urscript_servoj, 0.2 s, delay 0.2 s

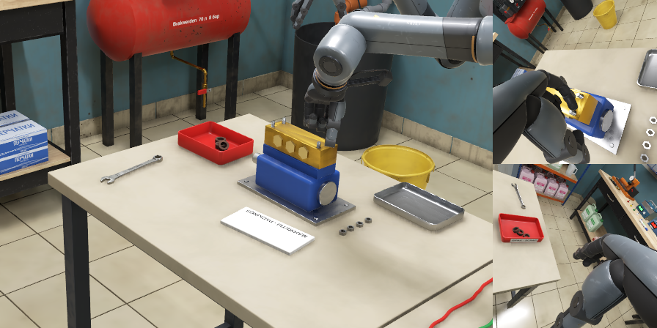R joints 9 10 -18 135 -1 -106 22, 480 -175 263, 0 0 -100, 100 0 0, 96, tips 17 -13 122, 29 106 123, 6 107 125, -18 107 121. L joints 26 81 -36 110 106 -63 -58, 488 303 164, 0 10 -99, -13 99 10, 18, tips 17 -22 107, 26 -68 109, 6 -44 75, -13 -40 67. Torso joints 739. Base. Camera 634 1745 787, 0 -90 -43, -100 -3 5
servoj([0.1624, 0.1675, -0.3058, 2.3560, -0.0258, -1.8497, 0.3814]) # right
rq_move(0) # right
set_thumb([0.017, -0.013, 0.122]) # right
set_index([0.029, 0.106, 0.123]) # right
set_middle([0.006, 0.107, 0.125]) # right
set_ring([-0.018, 0.107, 0.121]) # right
servoj([0.4591, 1.4178, -0.6299, 1.9226, 1.8544, -1.0918, -1.0197]) # left
rq_move(207) # left
set_thumb([0.017, -0.022, 0.107]) # left
set_index([0.026, -0.068, 0.109]) # left
set_middle([0.006, -0.044, 0.075]) # left
set_ring([-0.013, -0.040, 0.067]) # left
set_torso([0.739])
set_base([0.000, 0.000, 0.0000])

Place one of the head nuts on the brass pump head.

servoj([0.1630, 0.1678, -0.3064, 2.3550, -0.0265, -1.8492, 0.3816]) # right
servoj([0.1860, 1.5757, -0.6221, 1.9973, 1.7824, -0.6350, -0.6731]) # left
rq_move(225) # left
set_thumb([0.017, -0.024, 0.108]) # left
set_index([0.026, -0.065, 0.109]) # left
set_middle([0.006, -0.043, 0.075]) # left
set_ring([-0.013, -0.041, 0.067]) # left
